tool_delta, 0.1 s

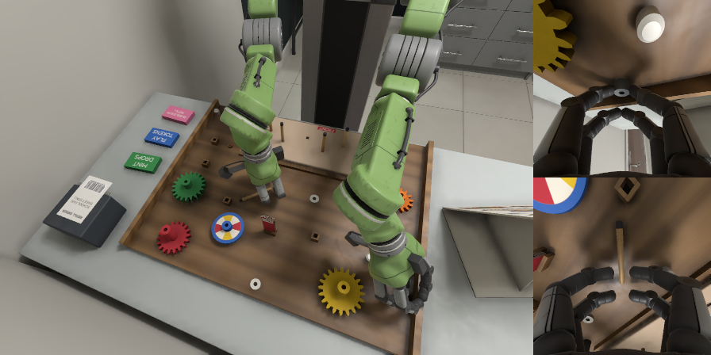R -50 571 339, 4 100 2, -36 -1 93, 18, tips 18 -17 130, 18 17 130, -18 17 131, -18 -17 131. L 217 554 86, 41 82 -39, 69 0 73, 16, tips 18 15 146, 18 -17 147, -18 -7 143, -18 6 143. Base. Camera 596, -8 84 54, 100 9 0

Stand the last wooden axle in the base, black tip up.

R532499496501503499501t500500500i500499500m500500500r500500500 L500500500500500500485t500491497i500514495m500502499r500497499 B500500500
